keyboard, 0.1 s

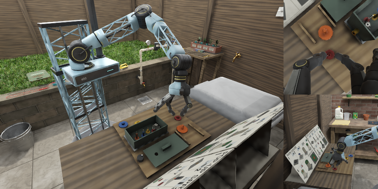R 190 516 642, -4 94 -33, -98 2 18, 25, tips 0 -25 176, 30 125 157, 0 23 178, -30 125 157. Camera 1434, -1 52 85, 100 3 0

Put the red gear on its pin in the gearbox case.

> f5 w1 x1
